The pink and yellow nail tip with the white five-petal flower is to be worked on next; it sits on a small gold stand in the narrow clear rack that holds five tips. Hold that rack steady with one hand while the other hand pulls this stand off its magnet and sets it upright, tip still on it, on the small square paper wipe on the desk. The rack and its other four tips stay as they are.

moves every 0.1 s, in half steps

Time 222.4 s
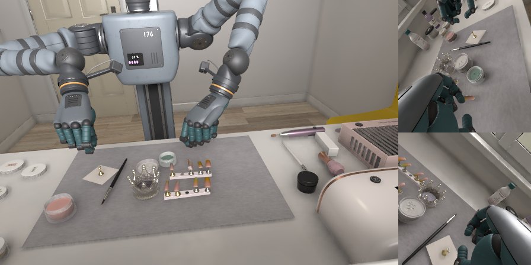C527 R435572374506599491524490403008t518530607i518564608m507543574r490540566l479539560e360527419 L497580389500600501578499563011t518472607i518435608m506457574r490460566l478461559e539483441

L479488492500478500500e497498497
L484492494499486503500e498502496
L493496499e499502498
L499498503500498500500e499502498
Le501502497
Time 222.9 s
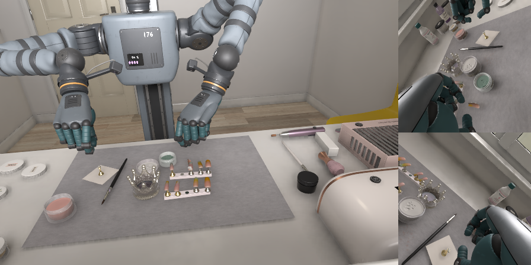C527 R435572374506599491524490403008t518530607i518564608m507543574r490540566l479539560e360527419 L494578387500600500570500571011t518472607i518435608m506457574r490460566l478461559e538482441

hold
hold
hold
Lt502498500i500497501m500500501
Lt522487502i499485507m500501511r500500502l501500501
Lt541470496i501452507m498475543r498494531l500500513
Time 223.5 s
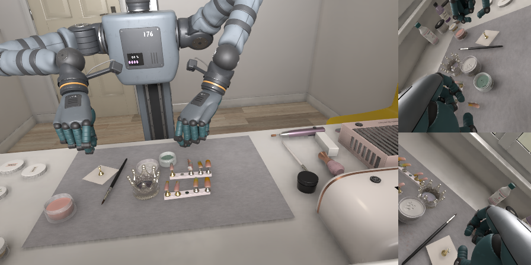C527 R435572374506599491524490403008t518530607i518564608m507543574r490540566l479539560e360527419 L494578387500600500570500571010t525468608i517429611m506458578r490460567l479461560e538482441

Lt543454483i503434492m497423546r494454554l493481539
Lt523446471i507448484m499394510r487409533l483440538
Lt495452470i509475485m501419482r494411501l479422511
Lt488471481i506491492m501465478r499448482l488440486
Lt492491493i502497498m500497497r503483488l498479488
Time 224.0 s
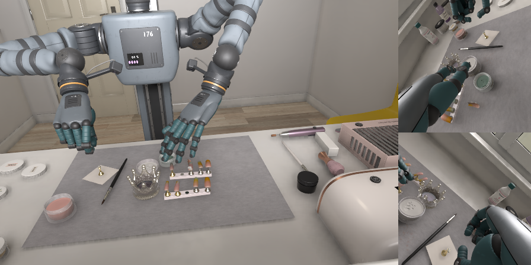C527 R435572374506599491524490403008t518530607i518564608m507543574r490540566l479539560e360527419 L494578387500600500570500571029t560399575i526361601m504349605r480364606l459385594e538483441

Lt499506505i495517515m499520514r502499499
Lt496521513i491551528m499567519r504540517l502518510
Lt485533513i492578523m501596486r506585502l510557508
Lt472541503i497571507m503577458r507587465l516573481
Lt472537495i501541497m502535458r505550449l513553459
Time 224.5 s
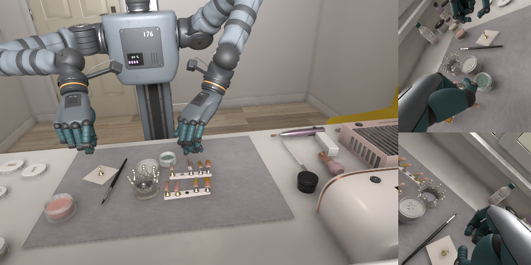C527 R435572374506599491524490403008t518530607i518564608m507543574r490540566l479539560e360527419 L494578387500600500570500571000t542430588i516435628m505449599r488447603l468443597e538482441

Lt480524492i501515497m501507481r502514465l510519464
Lt490512498i500505499m500502493l503502484
Lt497503498i500503499m500500494r500500495l501500495
L495502498499504503500t498502498
L487506495492514508500
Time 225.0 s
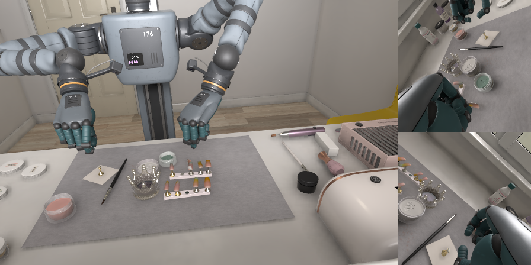C527 R435572374506599491524490403008t518530607i518564608m507543574r490540566l479539560e360527419 L493578387499600500571501570000t522455581i517452624m506456575r490460566l478462560e539483440

L483510492490520513500
L483510490488522514500
L483512490488522514500
L486514493491518510500
L489518496494512507500
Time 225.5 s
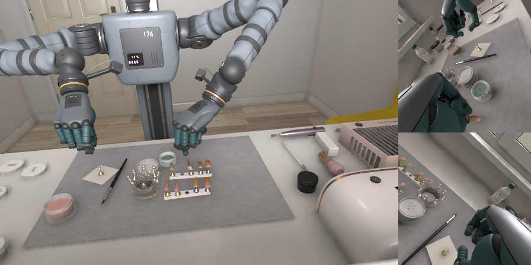C527 R435572374506599491524490403008t518530607i518564608m507543574r490540566l479539560e360527419 L488582383487599492582515555000t521456580i517452624m506456574r490459566l478462560e549499440

L493522499
L498524501499502503500
L499520503
L499512503
hold
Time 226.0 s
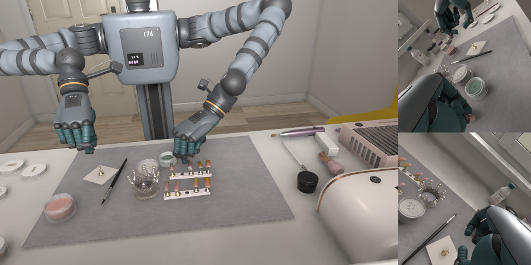C527 R435572374506599491524490403008t518530607i518564608m507543574r490540566l479539560e360527419 L487587383485598491584518552000t521456580i517452624m506456574r490459566l478462560e551505439

hold
L501500502
hold
hold
hold
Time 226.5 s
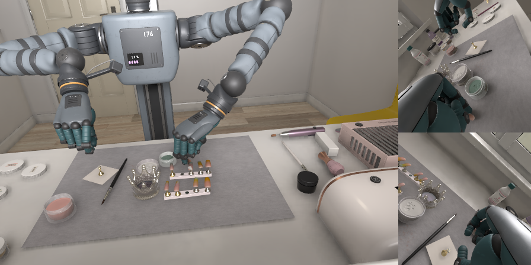C527 R435572374506599491524490403008t518530607i518564608m507543574r490540566l479539560e360527419 L487587383485598491584518552000t521456580i517452624m506456574r490459566l478462560e551506439

L501498502
L501496502
L503496501
L503496501
L503496503
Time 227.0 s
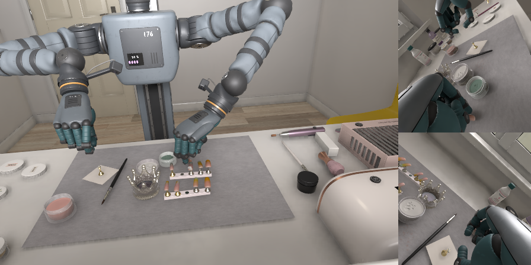C527 R435572374506599491524490403008t518530607i518564608m507543574r490540566l479539560e360527419 L488587383485598491584518552000t521456580i517452624m506456574r490459566l478462560e551505439

L503496503
L503498503
L505498502
L505496502
L505496502
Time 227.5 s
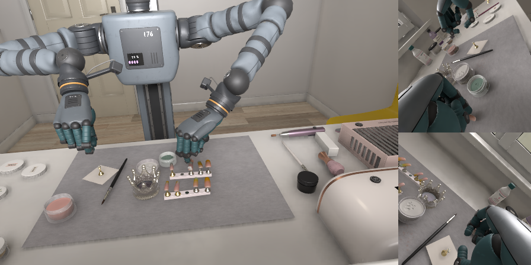C527 R435572374506599491524490403008t518530607i518564608m507543574r490540566l479539560e360527419 L489586383485598491584518552000t521456580i517452624m506456574r490459566l478462560e552505440

L506498504
L506496504
L503490503
L500482504
L499476507
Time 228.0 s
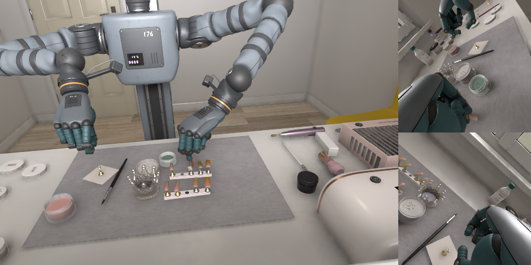C527 R435572374506599491524490403008t518530607i518564608m507543574r490540566l479539560e360527419 L490584383485598491584518552000t521456580i517452624m506456574r490459566l478462560e552504442

L498476510
L497484508
hold
hold
hold
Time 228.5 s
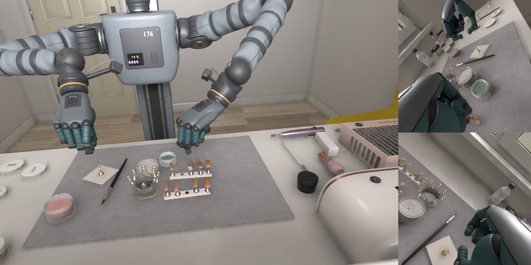C527 R435572374506599491524490403008t518530607i518564608m507543574r490540566l479539560e360527419 L490580384485598491584518552000t521456580i517452624m506456574r490459566l478462560e552501443

L492504492
L485510485
L488520488
L493524494
L497522499
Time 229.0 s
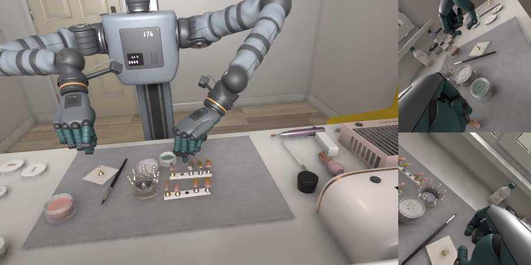C527 R435572374506599491524490403008t518530607i518564608m507543574r490540566l479539560e360527419 L488585381485598491584517552000t521456580i517452624m506456574r490459566l478462560e550504439

L501518502
L503510503
L506502504
L509498505
L511498506
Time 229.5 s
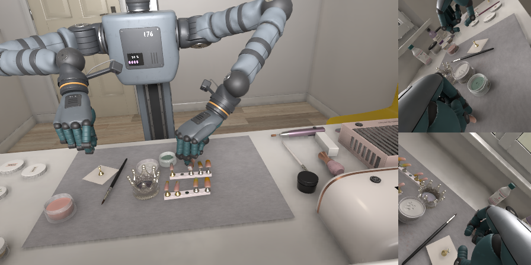C527 R435572374506599491524490403008t518530607i518564608m507543574r490540566l479539560e360527419 L489587382485598491583518552000t521456580i517452624m506456574r490459566l478462560e551506439

L513500505
L513500505
L515500504
L515498504
L516498506
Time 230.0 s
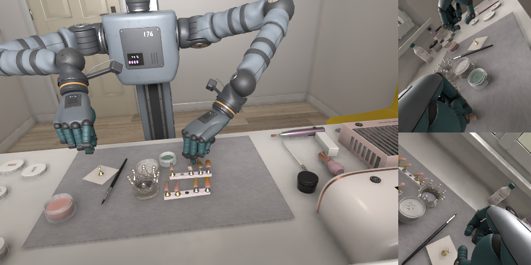C527 R435572374506599491524490403008t518530607i518564608m507543574r490540566l479539560e360527419 L493587383485598491584518552000t521456580i517452624m506456574r490459566l478462560e554507442

L513496505
L505478507e505492511
L499456507e502476514
L500436511e502462525
L504426515500498500500e501458532
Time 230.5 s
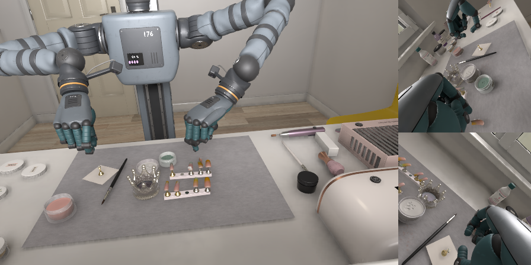C527 R435573374506599491524490403008t518530607i518564608m507543574r490540566l479539560e360527419 L495576384485598490583518552000t521456580i517452624m506456574r490459566l478462560e555502447

L505438517505494507500e508478534
L504456515509488516500e513498531
L507466517511484521500
L506468519512482523500
L504470520512480523500
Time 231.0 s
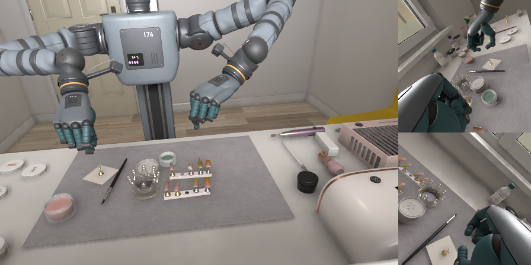C527 R435572374506599491524490403008t518530607i518564608m507543574r490540566l479539560e360527419 L496565389470595496572526565000t521456580i517452624m506456574r490459566l478462560e559501457

L506470519512480523500
L507468521510480524500
L507468521510480524500
L507468521512480523500
L507468521512482523500
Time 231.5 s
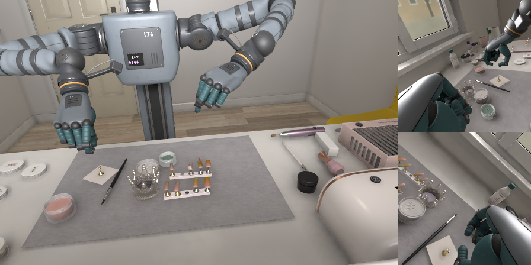C527 R435572374506599491524490403008t518530607i518564608m507543574r490540566l479539560e360527419 L497556394449586498551532580000t521456580i517452624m506456574r490459566l478462560e563505469

L505470522512482523500
L505470522512480523500
L505468522511482521500
L504470520510484519500
L502482514506490513500
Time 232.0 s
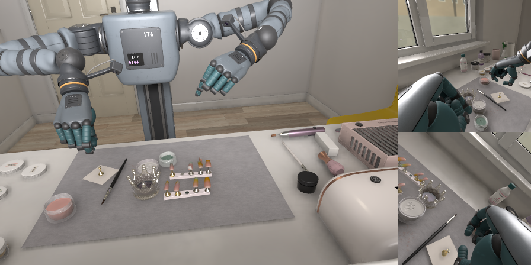C527 R435572374506599491524490403008t518530607i518564608m507543574r490540566l479539560e360527419 L498548399433574497530531590000t521456580i517452624m506456574r490459566l478462560e564508480

L501494506502496506500
hold
hold
hold
hold
L501500506
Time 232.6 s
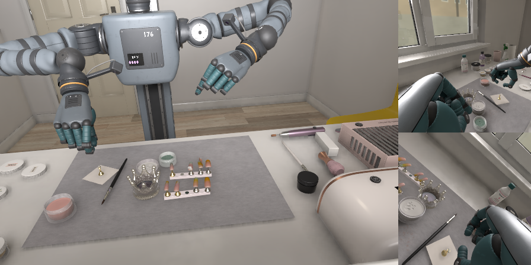C527 R435572374506599491524490403008t518530607i518564608m507543574r490540566l479539560e360527419 L498548399432574497529531590000t521456580i517452624m506456574r490459566l478462560e564508481

hold
L498498505
hold
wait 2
L501498502
L502494499496498500500
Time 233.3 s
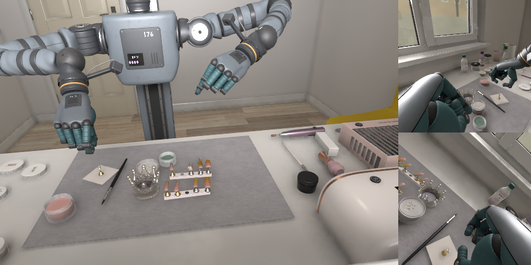C527 R435572374506599491524490403008t518530607i518564608m507543574r490540566l479539560e360527419 L498547399432574497529531590000t521456580i517452624m506456574r490459566l478462560e564508482

L505488491492494501500
L509480481488492503500e501504497
L514472472483488505500e500506496
L520464465479484507500e502510499
L528458458475478507500e502514499
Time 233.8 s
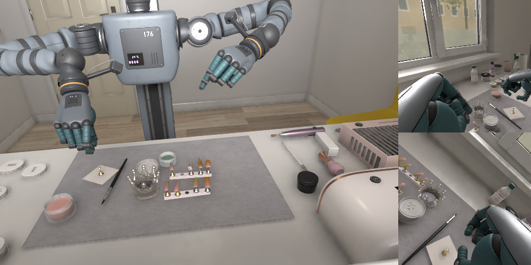C527 R435572374506599491524490403008t518530607i518564608m507543574r490540566l479539560e360527419 L502541392431570481519544588000t521456580i517452624m506456574r490459566l478462560e564509482

L540454452472474506500e502516499
L550452450474468505500e502518499
L560452448476464504500e503514503
L572458450477460501500e503520497
L582466454484456498500
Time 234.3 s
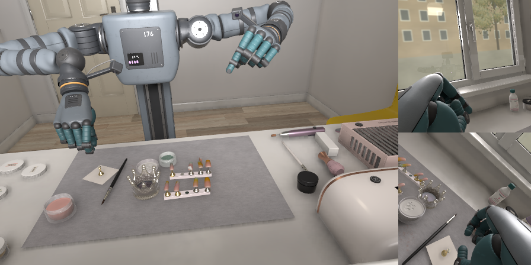C527 R435572374506599491524490403008t518530607i518564608m507543574r490540566l479539560e360527419 L517528375440558445492564576000t521456580i517452624m506456574r490459566l478462560e565513483

L587476460492454497500
L591490468498456496500e503524497
L587506476508458494500e505536491
L576524485518464492500e503530488
L565538494528472490500e503524486
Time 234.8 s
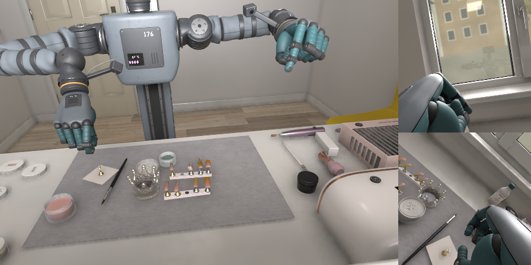C527 R435572374506599491524490403008t518530607i518564608m507543574r490540566l479539560e360527419 L542528366469563429466563570000t521456580i517452624m506456574r490459566l478462560e566519482

L552550504535480491500e502526484
L532556513540492492500e502526480
L514558518544502492500e502528475
Re501498497 L499556522544514492500e501524471
Re501500497 L486552523542526491500e499522468
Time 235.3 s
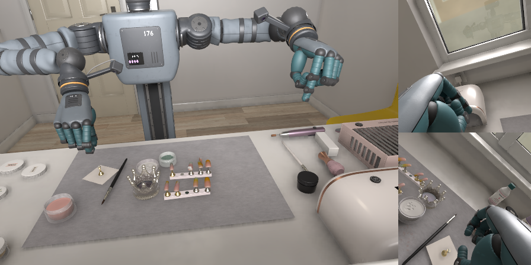C527 R435572374506599491524490403008t518530607i518564608m507543574r490540566l479539560e360527419 L551544369478587457467535587000t521456580i517452624m506456574r490459566l478462560e566524477

L477542523537534491500e500520465
L471534523533538490500e498516464
L468524522527542493500e496512460
L468516522521546493500e495512463
L467508520517548493500e494506461
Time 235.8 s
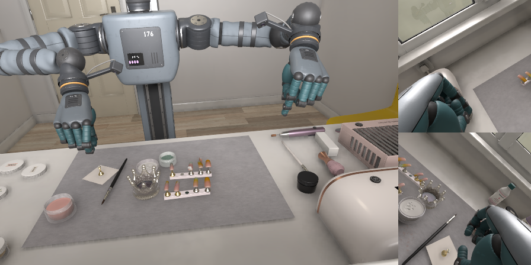C527 R435572374506599491524490403008t518530607i518564608m507543574r490540566l479539560e360527419 L544553377476597492504509599000t521456580i517452624m506456574r490459566l478462560e565528468

L468502518513546494500e493500459
L470496517509544496500e493498464
L475492517506542498500e494496470
L477490517504536498500e493498475
L480490513502530499500e493500475
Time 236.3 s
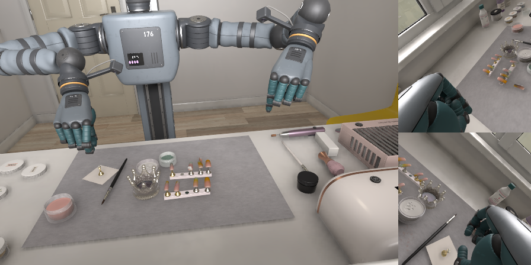C527 R435572374506599491524490403008t518530607i518564608m507543574r490540566l479539560e360527419 L537552382480598509543501590000t521456580i517452624m506456574r490459566l478462560e563527460

L485492511502524499500e495494478
L489492509500518500500
L492494506500512500500
hold
hold
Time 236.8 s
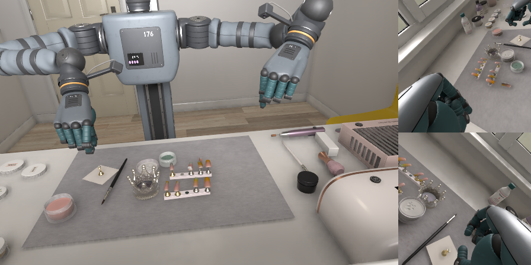C527 R435572374506599491524490403008t518530607i518564608m507543574r490540566l479539560e360527419 L534551383482597513556500583000t521456580i517452624m506456574r490459566l478462560e563526457

hold
hold
hold
L496498502
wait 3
Lt500500504i500495502
Lt499503521i498479505
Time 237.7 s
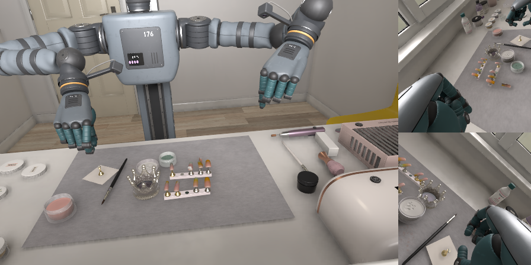C527 R435572374506599491524490403008t518530607i518564608m507543574r490540566l479539560e360527419 L534551383482597513556500583000t521456583i517449626m506456574r490459566l478462560e563526457

Lt496522540i497459503
Lt495545537i499457499
Lt496548520i500464495l501499500
Lt498532504
Lt499516498
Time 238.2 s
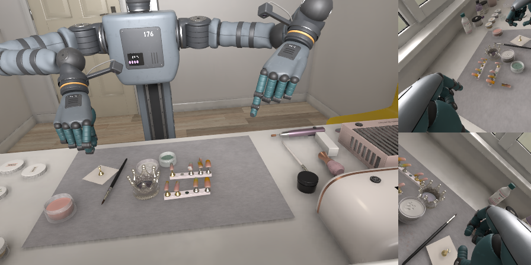C527 R435572374506599491524490403008t518530607i518564608m507543574r490540566l479539560e360527419 L534551383482597513556500583067t515508624i515396624m506456574r490459566l478461560e563526457

hold
hold
R499500503502500499500
R504500505503500497500
R511502511507500491500
R519504520512500486500
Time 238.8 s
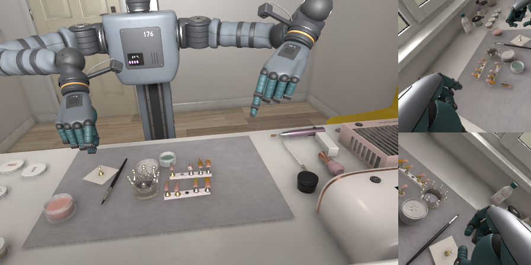C527 R437573375509599494523492403008t518530607i518564608m507543574r490540566l479539560e360527419 L534551383482597513556500583071t515512623i515395624m506456574r490459566l479461560e563526457

R526504526516502482500
R536502533523504477500e504500494
R543500538527504471500e508500494 L498500501
R548496547532506467500e505498496
R553492553539508464500e508502494
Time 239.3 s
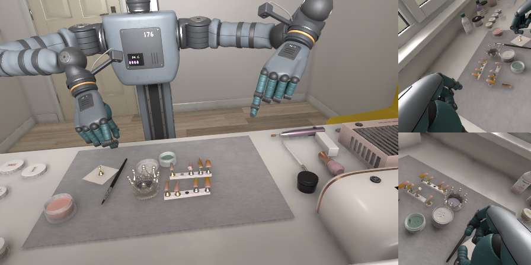C527 R448573385532593516520509402008t518530607i518564608m507543574r490540566l479539560e361528418 L534551383482597513556500583071t515512623i515395624m506456574r490459566l479461560e563526457

R557484556544510461500e508506494
R560474559549512457500e507502495
R562464563555514457500e508500492
R561452561564516455500e512504493
R561440556570520455500e506504493
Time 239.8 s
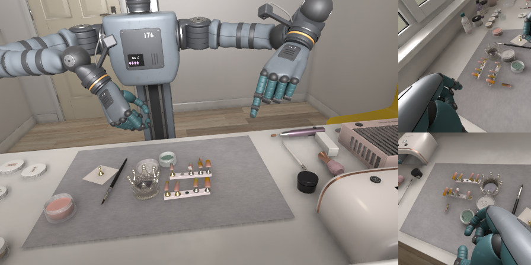C527 R467563402567557548520549415008t518530607i518564608m507543574r490540566l479539560e363528416 L534551383482597513556500583071t515512623i515395624m506456574r490459566l479461560e563527457

R556430550574524455500e510506493
R552420541581524456500e512508493
R546412530587524459500e512506493
R539412516592526461500e512508493
R533410501595528464500e514508492
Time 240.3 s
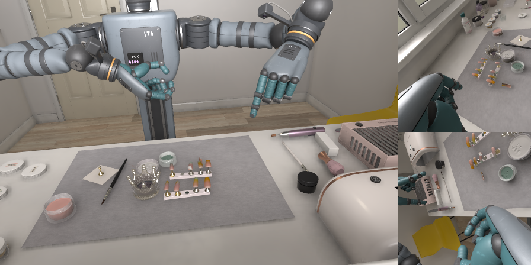C527 R482538411588484544533588466008t518530607i518564608m507543574r490540566l479539560e366529414 L534551383482597513556500583071t515512623i515395624m506456574r490459566l479461560e563526457

R526414485601528467500e514506492
R519422472604526469500e514504492
R513432460607526471500e514508492
R508448449608524473500e514510492
R503464442609522475500
